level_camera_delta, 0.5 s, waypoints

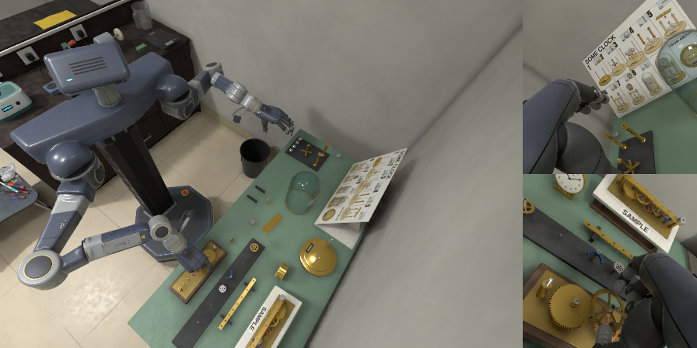R -161 1023 242, 6 100 -1, 80 -5 -60, 24, tips 17 20 106, 17 73 108, 6 45 63, -10 43 56, -22 42 51. L 125 851 748, 40 91 -5, -85 39 36, 96, tips 15 12 123, 21 -106 124, 4 -106 125, -13 -107 122, -28 -104 102. Base. Camera 1108, 6 85 53, 100 -7 0

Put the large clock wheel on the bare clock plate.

R500511500500500500485t499503500i501494497r500500500l500500500 L500500500 B500500500
